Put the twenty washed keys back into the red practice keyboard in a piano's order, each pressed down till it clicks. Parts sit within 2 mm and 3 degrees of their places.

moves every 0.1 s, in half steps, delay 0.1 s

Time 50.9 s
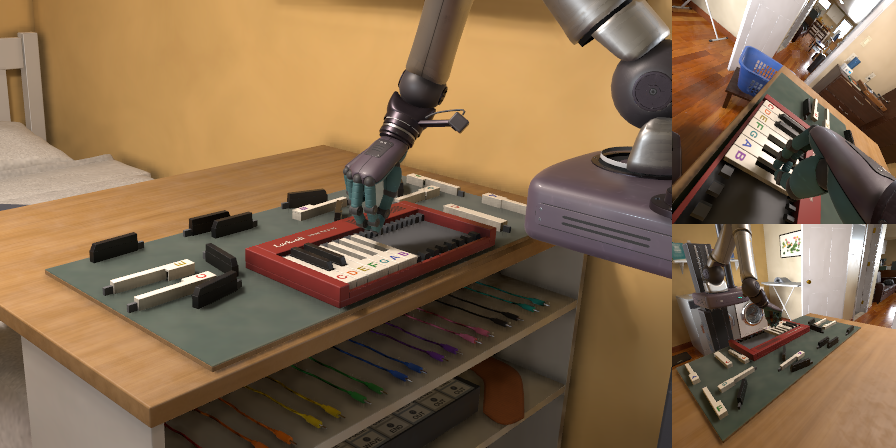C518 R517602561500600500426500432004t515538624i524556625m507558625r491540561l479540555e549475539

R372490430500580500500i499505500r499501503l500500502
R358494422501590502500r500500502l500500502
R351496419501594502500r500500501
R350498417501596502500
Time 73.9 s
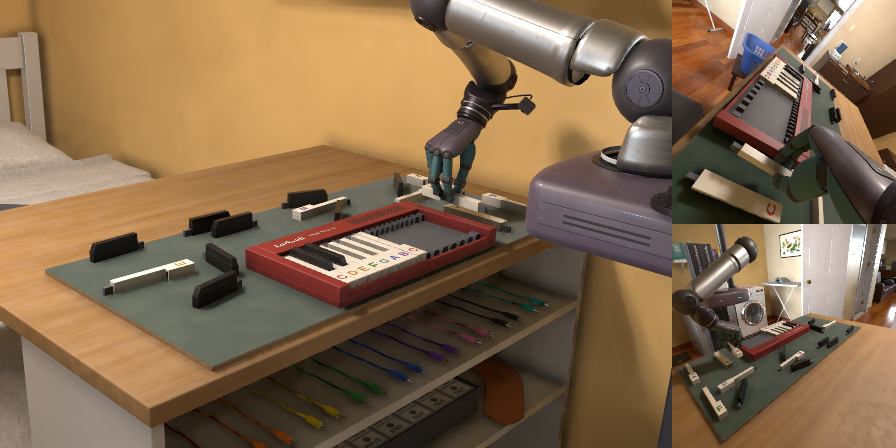C518 R556603615500600500422500438008t515535624i524558626m506559625r490541557l478541552e540515566

R479474457500574500500t502514496r500501499l500501499
R473490446500594500500
R471496440500604500500
R468498435500610500500e467444389
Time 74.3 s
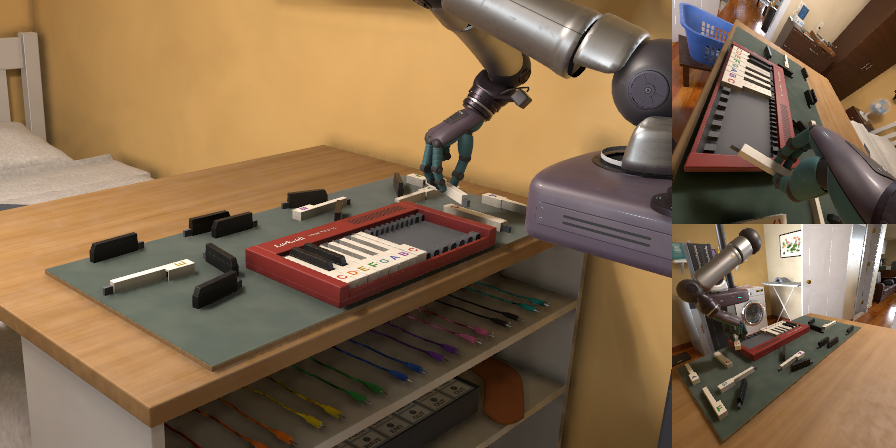C518 R552599608500600500403500477008t515535625i524558626m506559625r490542556l478542551e536506557

R470498434500612500500e466450373
R470498434500612500500e469452355
R470498434500612500500e477454341
R470498434500614500500e491452326
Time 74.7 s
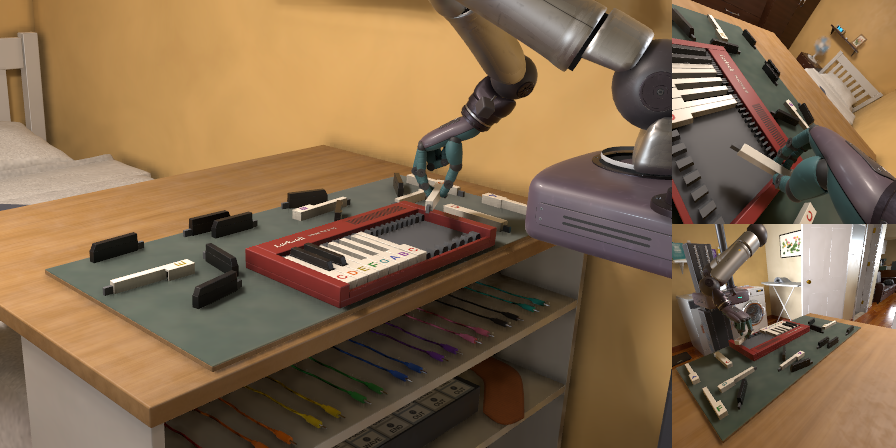C518 R546599598500600500409500540008t515535625i524558626m506559625r490542556l478542551e531497537

R470498434500614500500e507454321
R472498433500614500500
R470498434502612499500
R469500437502612499500
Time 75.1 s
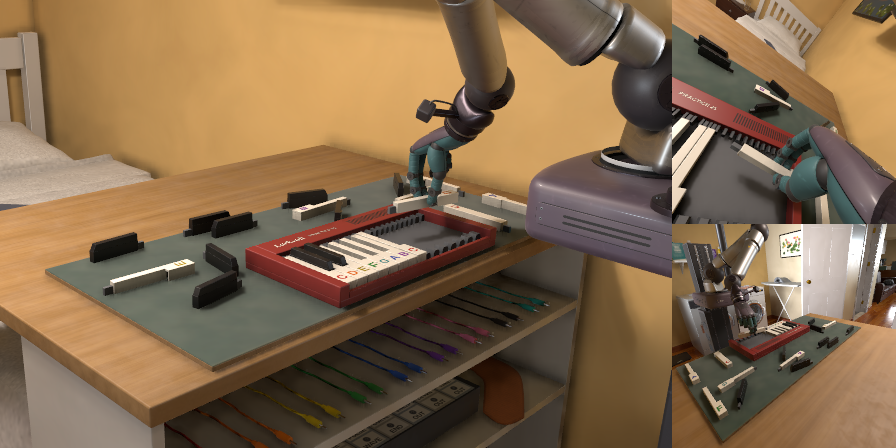C518 R541599587499600499453501588008t515535625i524558626m506559625r490542556l478542551e531489509

R468498438502612499500
R468498438502612499500
R467496436502610499500
R468498438499600498500
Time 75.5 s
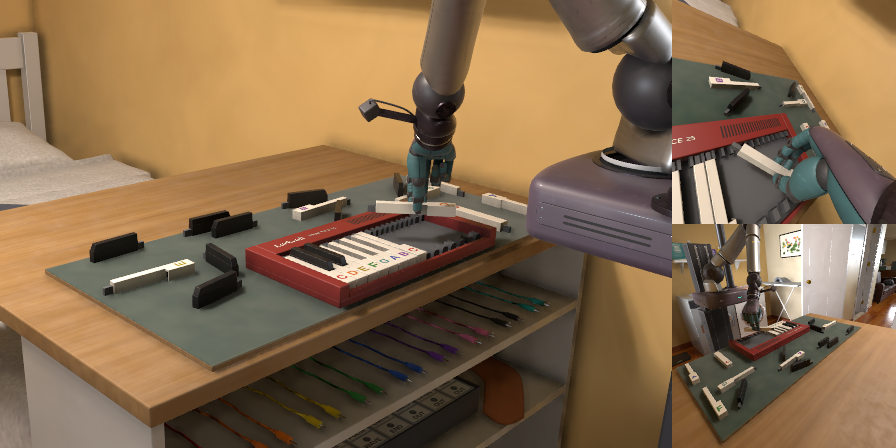C518 R536599577499600501517500599008t515535625i524558626m506559625r490542556l478542551e542477498

R469502444497588499500
R474508457497568499500
R483518471497548499500
R491526485497530499500t503514495i498492497r500501500
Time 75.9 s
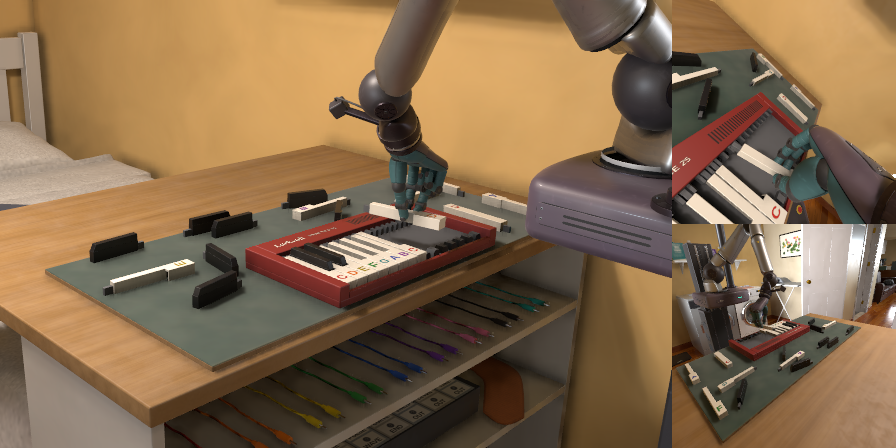C518 R531600568500600501562500579008t515535625i524558626m506559625r490542556l478542551e542476499

R496532493e476524514
R499528498e481522511
R500520500e488516507
R500512500e492510502
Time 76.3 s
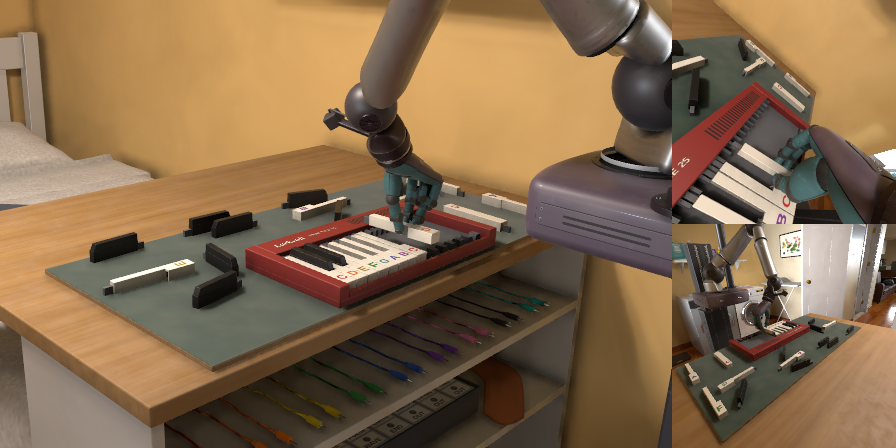C518 R530605566500600500569500572008t515535624i524558626m506558625r490543556l478542551e538480500

Re497504502
hold
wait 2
R503498501
hold
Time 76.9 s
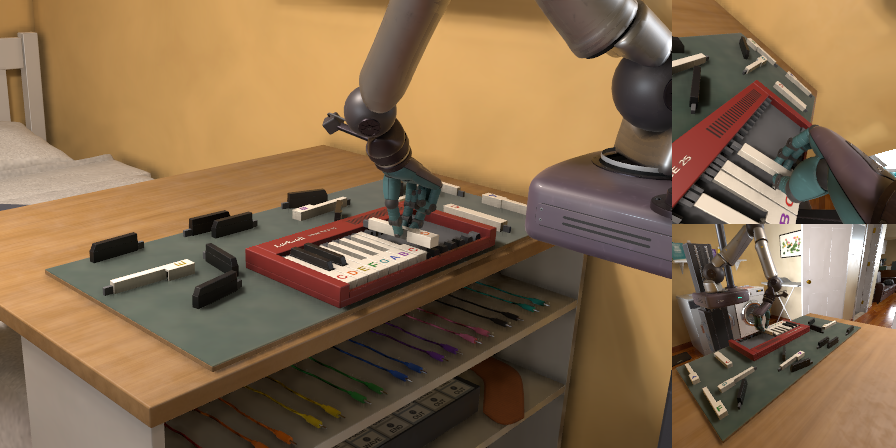C518 R530606566500600500569500572008t515535624i524558626m506558625r490543556l478542551e537481501

R504496502
hold
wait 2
R502500503504502502500
R500500507505504504500
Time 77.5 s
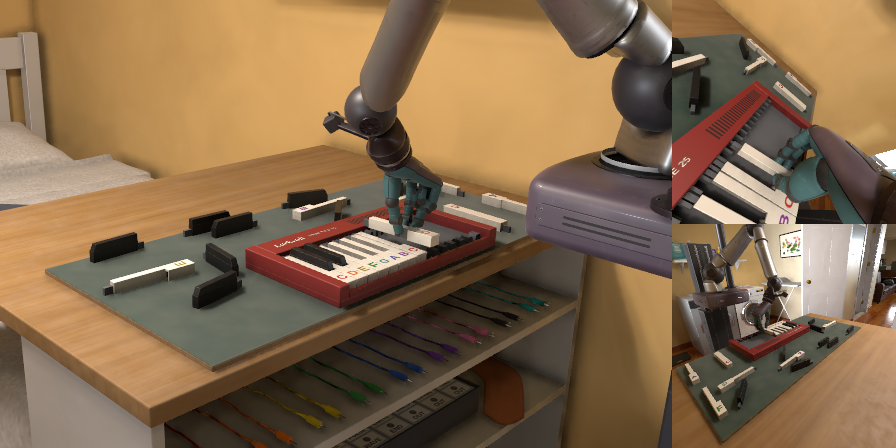C518 R530606567500600500569500572008t515535624i524558626m506558625r490543556l478542551e538481501

R500504507503504501500
R499506505498502497500
R499510503493500492500
R499512503493500492500
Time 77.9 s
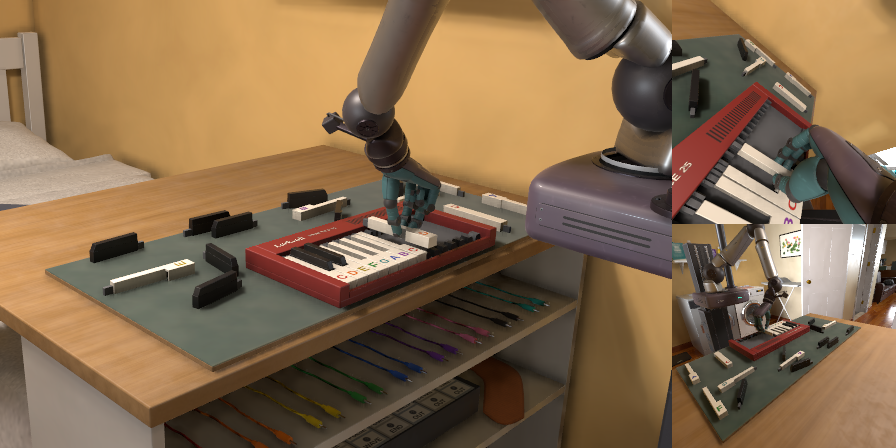C518 R530606568500600501570499571008t515535624i524558626m506558625r490543556l478542551e537482501

R501514502
R503514501500500500500
R503510498
R503506498t502511497i499493498m500496499
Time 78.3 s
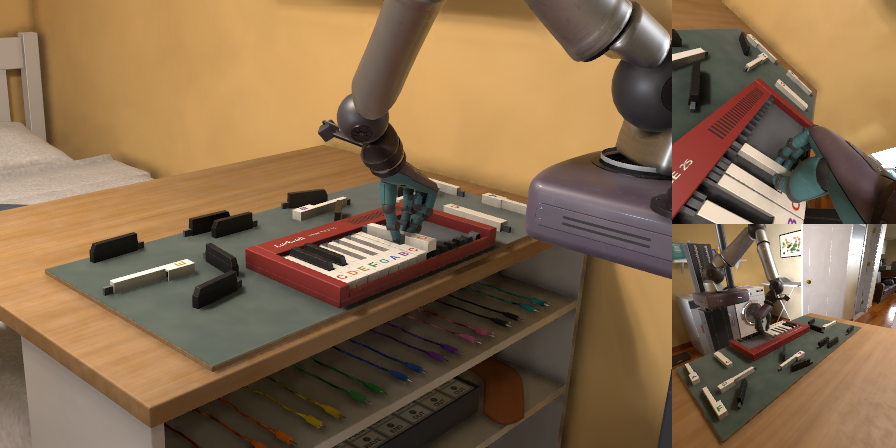C518 R530609568503600498570499571008t515535624i524558626m506558625r490543556l478542551e535484503

Rt501504499i500498499m500499499
Rt500499500i500501500m500501500
R503500501t500497500i500503500m500503500
Rt500495500i500505500m500505500
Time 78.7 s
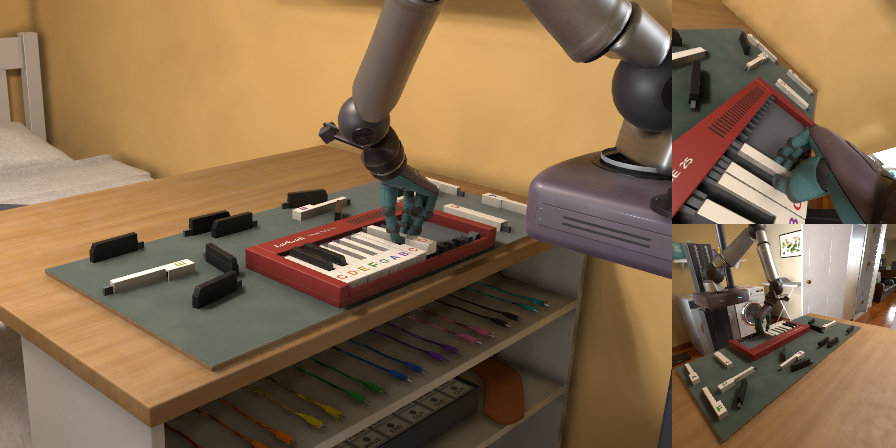C518 R530609568502600499570499571011t515533625i524559626m506560625r490543556l478542551e534485503

Rt500495500i500506500m500505500r500499502l501498503
Rt500497500m500503500r500498506l501497504
Ri500502500r500499504l500499504
Rt500498500l500499502
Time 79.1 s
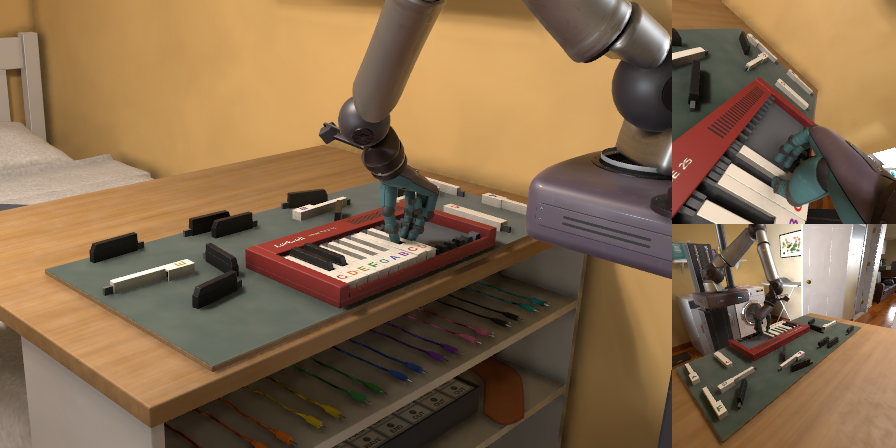C518 R530610568502600499570499571019t515530624i524565626m506565625r490541560l479540554e534485503

Rr500500502l500500502
Rt500497500
hold
Rr500500502l500500502
Rt500497501r500500502
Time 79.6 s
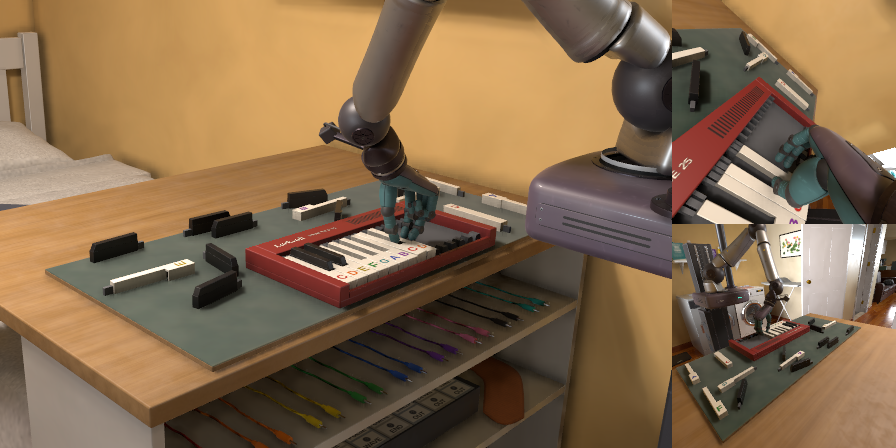C518 R530610568502600499570499571020t515530624i524565626m506565625r490541562l478540556e534485503

Rr500500502
Rr500500502l501500501
Rt500496501l501500501
R502494499r500499501
R502484499l500499501
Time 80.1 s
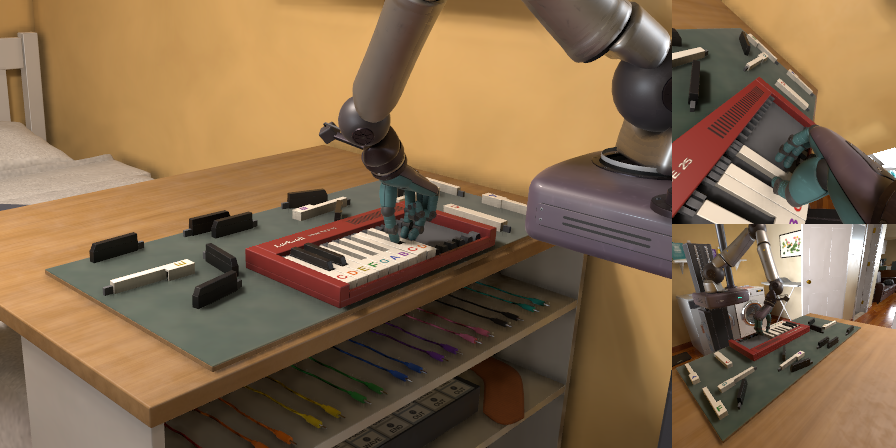C518 R530610568502600499570499571020t515530624i524565626m506565625r490541565l479540559e534485503

R498478501t500503500i500494499m500496500
R494480501501500502500t500505500i500494500
R488486503502498503500t500506500i500494500m500496501
R482494501t500505500i500495500m500496500
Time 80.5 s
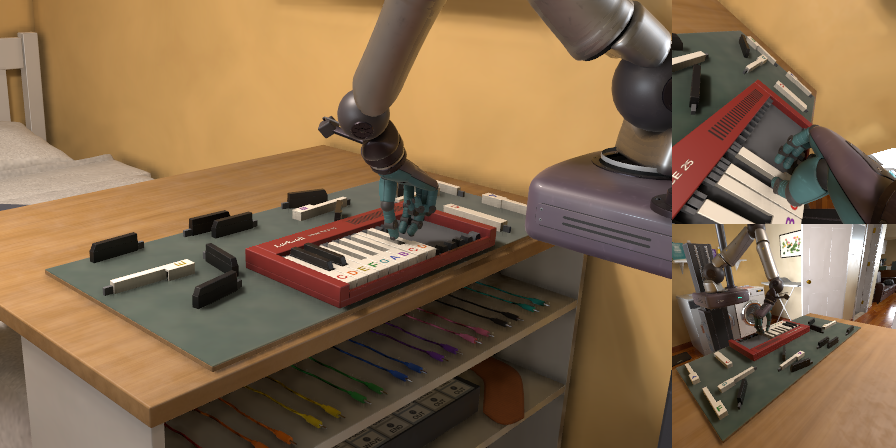C518 R529607568502600499570499571015t515531624i524561625m506562625r490540566l478539560e536483503

R483500503502498503500t500505500i500494500m500495500
R489506502t500505500i499494500m500494500
R497512502t500505500i499494500m500495500
R501520502t500505500m500495500
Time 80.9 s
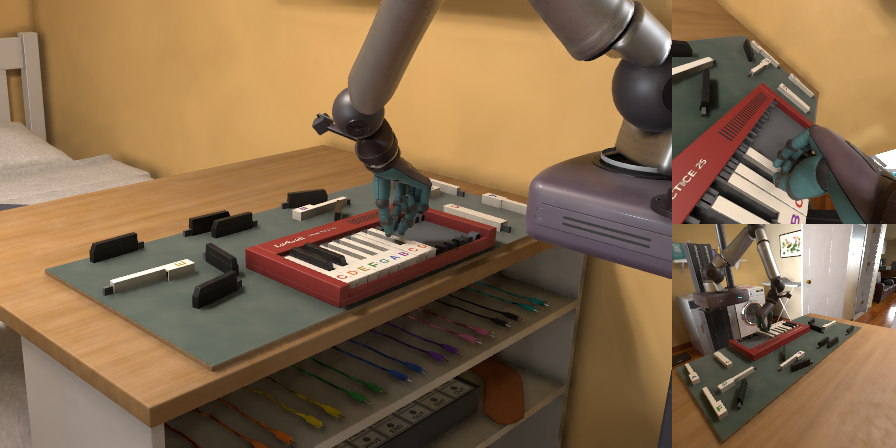C518 R526607568500600500569500572003t515537625i524554626m506556625r490540566l478539560e535483502

R504524502t500502499i500498499m500499499
R507528503t500507498i499496499m500496499r500500499l501500499
R505530501t501506498i500498499r500500497l501500497
Ri501500500m500499500
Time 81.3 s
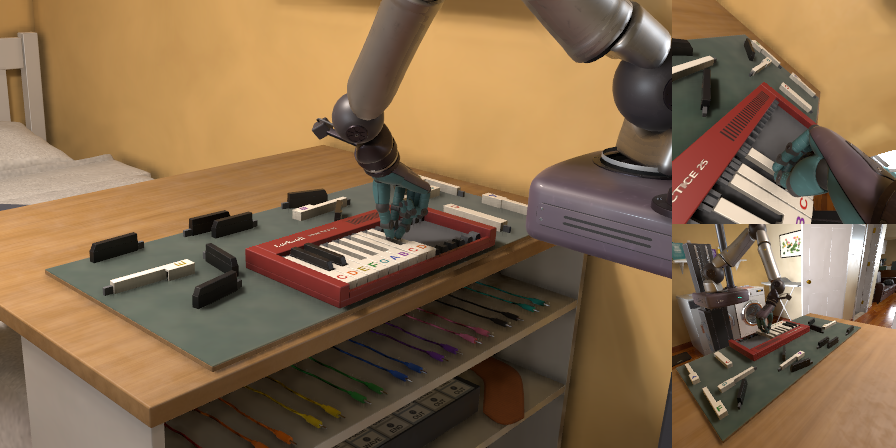C518 R526609569500600501569499572000t514540624i523548625m506551624r490540566l479539559e534485502

Ri501502500r500500497
Rt502510497i501501501m500499501r500501498l500501498
Rr500501498
Rt502511497
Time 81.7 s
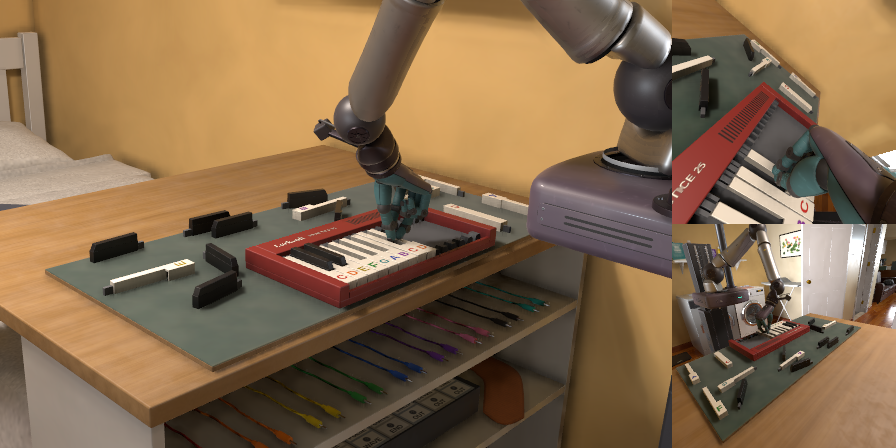C518 R527609569500600501569499572000t513538625i522544623m506549623r490540562l479539556e534486503

R499524494i500502500r500501499l500501499
R497512495t502513496m500499500r500501498l500501499
R497496495i500501500l500500499
R491466493498496501500t502506497i501504501m500503500r499500500l500499500
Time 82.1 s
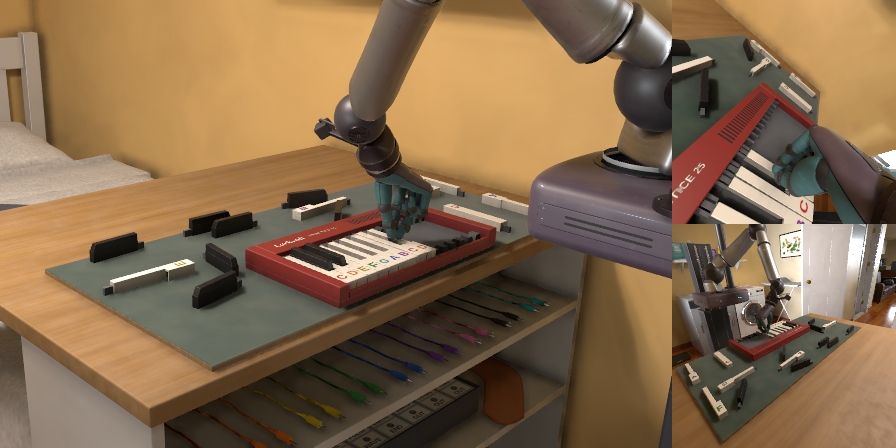C518 R527609569500600501570499572000t514540625i523546624m506549624r490541561l479541555e534485502

R483438491498490501500t501494500i501512502m500511501r500498503l500500502
R458434483500478500500t501486500i500516500m500513500r500499505l500500502
R428454473500462500500t500485501i500515501m500514501r500500504l500500502e525472480
R392478460500446500500i500509500r500500503l500500502
